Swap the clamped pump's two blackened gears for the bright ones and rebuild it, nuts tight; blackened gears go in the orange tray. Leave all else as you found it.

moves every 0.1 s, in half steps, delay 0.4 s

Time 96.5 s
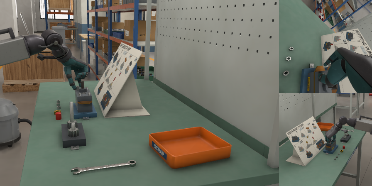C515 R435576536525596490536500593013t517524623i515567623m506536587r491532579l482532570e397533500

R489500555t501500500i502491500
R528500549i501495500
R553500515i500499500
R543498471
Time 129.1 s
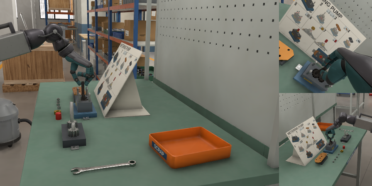C515 R442572526500600500596500529017t516532621i523564623m506564622r491531578l481532570e396528500

Rt500505500i500498500m500497500
Rt500506500i500497500m500496500
Ri500496500m500496500
Rt500505500i500496500m500496500
Rt500504500i500496500m500496500
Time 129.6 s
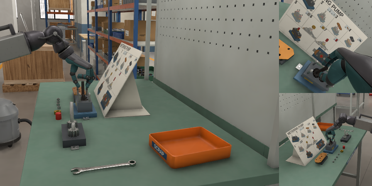C515 R442573526501600500596500529022t515529622i524566623m506566623r491531579l482532570e396529500

Rt500502500i500496499m500496500
Rt500499500i500496499m500495500
Rm500495500
Ri500501500m501500500
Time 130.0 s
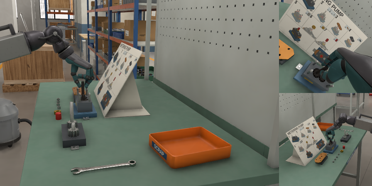C515 R442573526501600500596500529011t515535622i524562623m506561623r491531579l482532570e396529500

hold
hold
hold
Rm499500500
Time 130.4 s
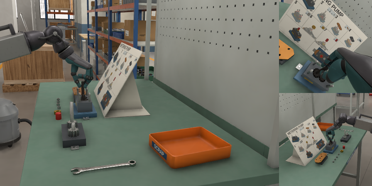C515 R442573526501600500596500529008t515535623i524558622m506557623r491531579l482532570e396529500

Rt500506498i500503501m499497499r500500499
Rt501510496i499501500m499495498r500499496l501499497
Rt501508497m500496498l502499496
Rt500506498m500496498r500499496
Rr500499496l502500496
Rr500499496l501499496
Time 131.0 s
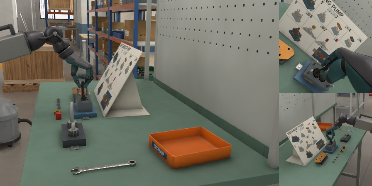C515 R442573526501600500596500529009t515536622i524561622m506557623r491531578l482532570e396529500

Rt500506498r500499496
Rr500499496l501499496
R502498499i500499500m500496499r500499496
R502494499t499507498r500499496l501500497
R502490499r500499496
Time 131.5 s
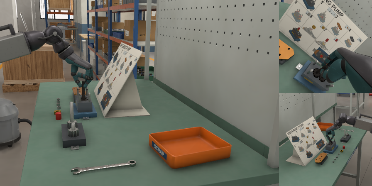C515 R442573526500600500596500529006t516538621i523561622m506556622r492530573l483531564e396529500

R502488499t500508497i500498500m500495498r500500496l500501498
R502482499t501509496i500497499r500500496
R502474499t502511496i500496499m499495497l500501499
R503460501t502512495i499495498r500500497
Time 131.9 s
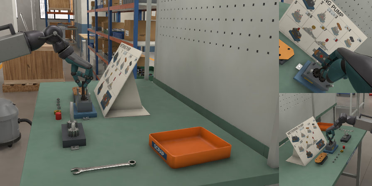C515 R442572526500600500596500529005t515538621i523561622m506556623r492528569l484530559e396529500

R503446501
R502438499i500498500
R501438497m500497499r500501498
R519440489501500497500t499493503i501507502m501503502r499503513l499501514
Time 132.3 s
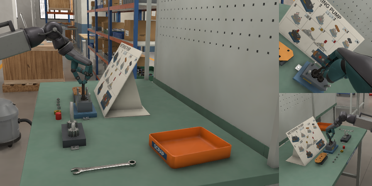C515 R442568525500600500596500529001t515540621i523560622m506552621r492528565l483531557e396526500

R549446477501500494500t499496504i501504501m501500503
R577460463503498491500t499497503i500499500m501499502
R593476452504498488500t499502501i500495499m500497500
R602490444506498487500i500495499
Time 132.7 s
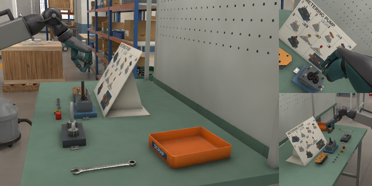C515 R442555526501600500596499529000t516546618i523558622m506552621r492529565l483531557e397516501

R579498452504498488500t500502500i500496499
R538500475i500496499m500499500
Rt500500499
R501500497t501506497m500496498r500499498l501500500
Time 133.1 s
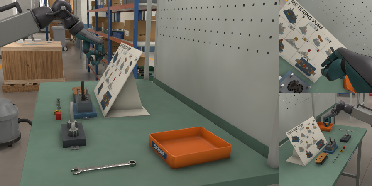C515 R456548519507600502595493530000t515542622i524558622m507553623r491531578l482532570e407509495

R501500497500500500500t501511496i499497499m499493497r500499497l501500498
R486510507499500503500t501507497i499500500m499497498
R466522520t500495500i500506502m500506500r500500499l501500500
R443536530497502507500t500486501i500511502m500512500r500500501l500501502
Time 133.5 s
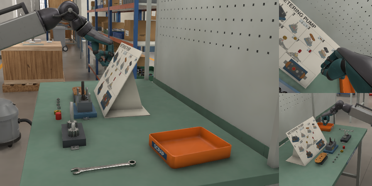C515 R466547513512599503594488531000t515542622i524554621m507553623r491532578l482532570e414510490

R428546536498502511500t499485501i501511502m500513501
R420550539496502512500i500507501m500509500r500500501
R424548534496502512500
R443542526t500498500
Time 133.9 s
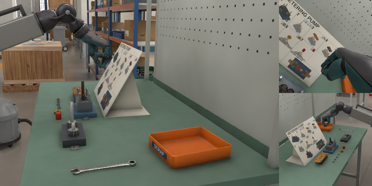C515 R463550516511599503594489531000t516544621i523555621m506553623r491531576l482532568e412512491

R468534514499500506500m500501500
R486520504
hold
R502502499
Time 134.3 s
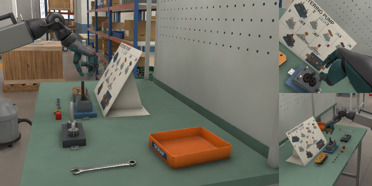C515 R445561524502600500596498529021t515529622i524566623m506565623r491531578l482533570e400519499

R503500498
hold
hold
hold
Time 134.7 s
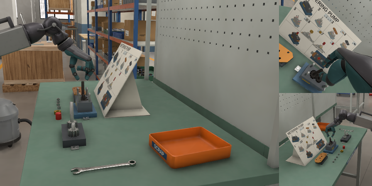C515 R442565526501600500596499529022t515529622i523566623m506566623r491531578l482533570e396523501

R502518499
R500534500
R500538500
R502532499502502499500
R502518499
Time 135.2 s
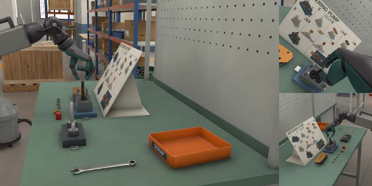C515 R442565526501600500596499529022t515529622i523566623m506566623r491531578l482533570e396523501

hold
R501500497
hold
Rt500503500i500497500m500498500
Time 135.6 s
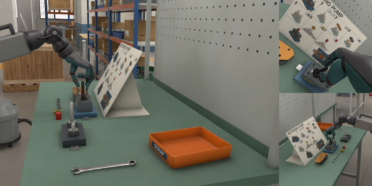C515 R442573526501600500596499529022t515529622i523566623m506566623r491531578l482533570e396529501

Rt500506500i500494499m500495500
Rm500495500
Rt500505500i500495499m500495500
Rt500504500i500498500m500495500
Rt500504500m500495500
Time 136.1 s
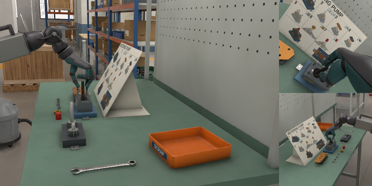C515 R442573526501600500596499529020t515530622i523564623m506565623r491531578l482533570e395530501

Rt500505500m500495500
Rt500500499i500497499m500500499
Ri500496499m500500499
hold
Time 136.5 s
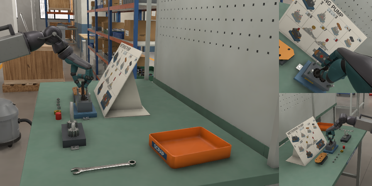C515 R442573526501600500596499529009t515536622i524559622m506559623r491531578l482533570e395530501

Ri500502501
Ri500502500
Ri500498500
Ri500498500
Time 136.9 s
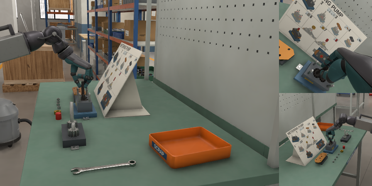C515 R442573526501600500596499529007t515536622i524556621m506559623r491531578l482533570e395530501

Ri500502501
Ri500501500
Ri500497499
Ri500496499
Ri500503501
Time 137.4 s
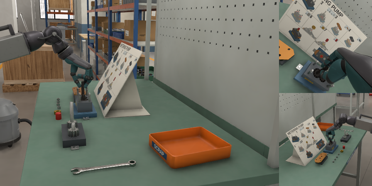C515 R442573526501600500596499529007t515536622i524556621m506559623r491531578l482533570e395530501

Ri500503501
Ri500499500
Ri500496499
Ri500495499
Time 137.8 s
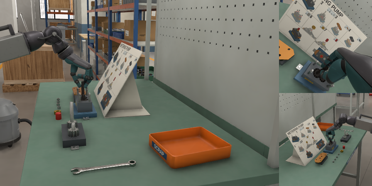C515 R442573526501600500596499529007t515535622i524555621m506559623r491531578l482533570e395530501

Rt500503499i500499500m500498499
Rt501510497i499497499m500494498r500499497l501499498
Rt502515494i498495498m499492496r500499496l501499496
Rt502514495m499492497r500499496l502499496
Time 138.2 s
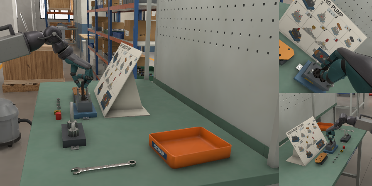C515 R442573526501600500596499529007t515536622i524555621m506559623r491531578l482533570e395530501

Rt501514495i499495498m499491496r500499496l502500496
Rt501513495r500499496l502500496
Rr500499496l501499496
Rr500499496l500499496
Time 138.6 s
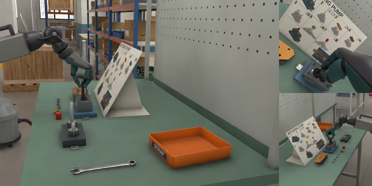C515 R442573526501600500596499529003t515538621i523553621m506558623r491530576l482532567e395530501

Rr500499496l500499496
R502496499r500499496
R502494499t501513495m500490496r500499496l501500497
R502490499r500500496
R501488497t501514494r500500496l500501499
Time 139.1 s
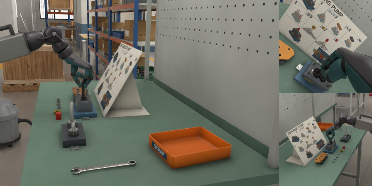C515 R442573526501600500596499529002t515539621i523552620m506558623r492529571l484531561e395530501

R501486497t501515494i499495499m499489495
R502486499r500500497
R502490499t501517493i498494498m499487494
Rt501517492i498494498r500501498
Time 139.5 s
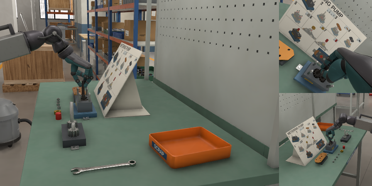C515 R442572526501600500596499529002t515539621i523552620m506558623r492528567l484530557e395529501

Rt501519492m500485493r500501498
hold
hold
hold
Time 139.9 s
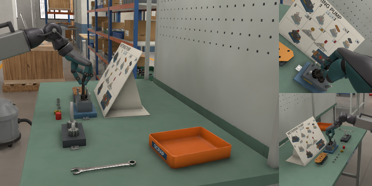C515 R442570526501600500596499529000t515540621i523550620m505558623r492528565l483531556e396527501

hold
hold
Rt500518491m501484492
hold
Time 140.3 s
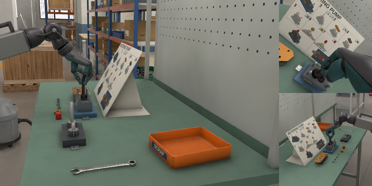C515 R442569526501600500596499529000t515540621i523550620m504558623r492529564l483531556e395527501

hold
Rt503518491i498494497m504489495
R502498499t502516493i499494498m504492497
R502494499
R503492501t501514494i499495498
R503488501
